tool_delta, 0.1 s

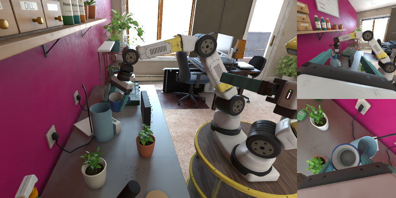R -158 425 764, -30 95 -4, -79 -23 57, 75. L 242 152 409, -46 10 88, 86 29 42, 110. Camera 694, 1 46 89, 100 -3 0

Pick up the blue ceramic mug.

R492551514494495498490 L500500500500500500500
